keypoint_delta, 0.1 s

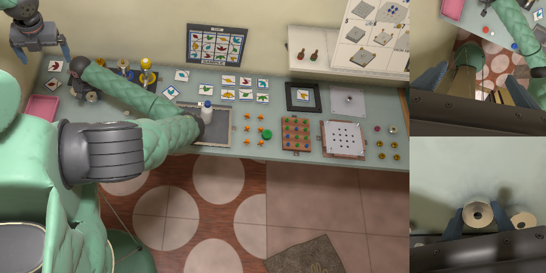R -417 1377 931, 0 100 0, -99 0 -13, 50. L -407 853 707, 0 100 0, 99 0 11, 110. Camera 2200, 5 88 48, 100 -6 0

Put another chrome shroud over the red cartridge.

R500499501494500499506500500 L500500500
